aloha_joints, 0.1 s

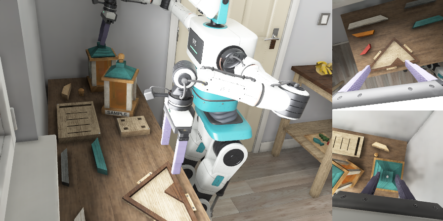R joints 130 69 -122 84 -78 82 4, 516 -470 265, 26 4 -97, 14 -99 -1, 55. L joints 49 97 -36 108 98 -98 15, 344 499 235, 6 0 -100, 2 -100 0, 128. Torso joints 378. Base. Camera 553 1229 816, -21 -84 -49, -98 20 8
[0.862, 1.700, -0.636, 1.886, 1.710, -1.705, 0.263, 1.00, 2.264, 1.202, -2.133, 1.467, -1.358, 1.426, 0.068, 0.43, 0.378, 0.000, 0.000, 0.000]

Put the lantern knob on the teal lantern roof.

[0.862, 1.699, -0.635, 1.886, 1.710, -1.706, 0.264, 1.00, 2.281, 1.186, -2.114, 1.441, -1.348, 1.466, 0.060, 0.43, 0.378, 0.000, 0.000, 0.000]
